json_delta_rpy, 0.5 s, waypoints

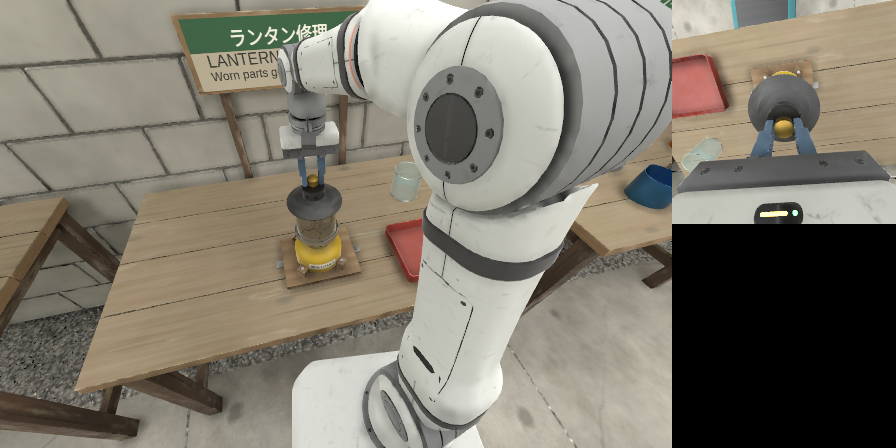R 478 142 306, 0 0 -100, -8 100 0, 27. Camera 2 142 675, 67 -7 -74, -11 -99 0

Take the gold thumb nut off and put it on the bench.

{"arm": {"position": {"x": -0.1, "y": -0.1, "z": 2.5}, "rotation": {"roll": 0.1, "pitch": -0.4, "yaw": -57.6}, "grip": 0.34}}
